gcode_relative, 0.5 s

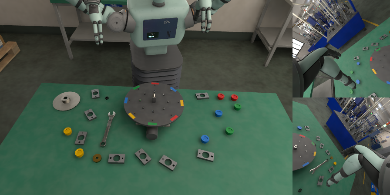R 387 -301 423, 0 0 -100, 100 0 0, 81, tips 13 -10 103, 18 89 104, 3 90 105. L 445 81 469, 0 0 -100, -100 0 0, 81, tips 13 10 103, 18 -89 104, 3 -90 105. Base. Camera 1159 -228 822, -70 10 -70, 15 99 -1

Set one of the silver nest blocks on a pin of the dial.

T1 G91 G1 X0.1 Y-0.9 Z-0.3
T2 G91 G1 X0.5 Y-1.1 Z-0.3
M100 (base) -1.3 -67.8 14.1
